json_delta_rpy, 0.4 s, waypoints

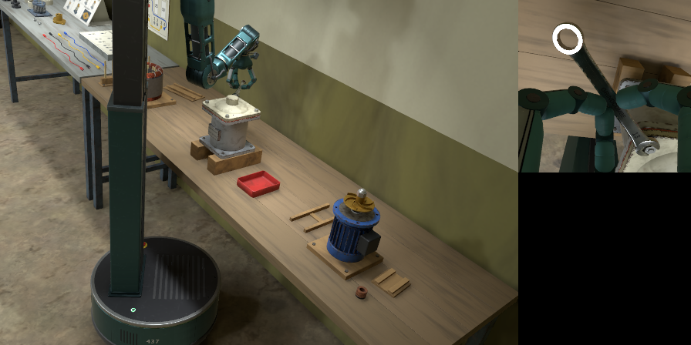R 274 293 226, 3 -2 -100, 21 -98 2, 7, tips 0 -7 136, 18 11 137, -6 4 137. Base. Camera 43 -1619 986, 16 85 -51, 98 -11 13

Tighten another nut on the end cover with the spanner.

{"arm": {"position": {"x": 24.6, "y": -7.9, "z": 0.2}, "rotation": {"roll": -0.3, "pitch": -0.3, "yaw": -15.9}, "grip": 0.00, "thumb": {"thumb_x": 0.0, "thumb_y": 2.8, "thumb_z": -1.3}, "index": {"index_x": -5.4, "index_y": -2.9, "index_z": -3.2}, "middle": {"middle_x": 5.0, "middle_y": -2.4, "middle_z": -3.5}}, "base": {"forward": 0.1, "left": 0.0, "turn_left": 0.0}}
